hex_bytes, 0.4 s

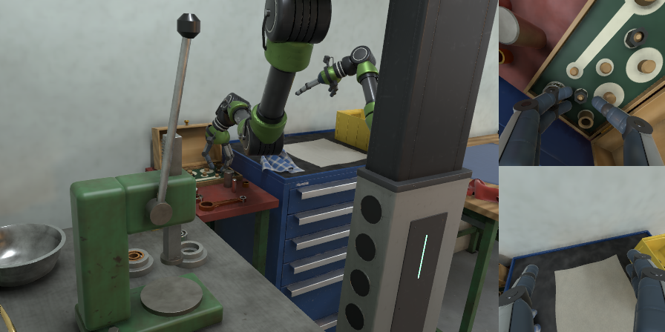R 273 297 1777, -31 64 70, 91 0 40, 126, tips 0 -75 146, 12 74 147, -12 74 147. L -82 552 1583, 5 100 -2, -93 5 37, 28, tips 0 23 145, 12 -22 147, -12 -22 146. Base. Camera 1489, 2 33 95, 100 -6 0

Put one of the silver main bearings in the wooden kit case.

8008008008008008000008008008008008008008008008008DC7F45E47FD7F57488B880083F8028007C38028007C3800800800800
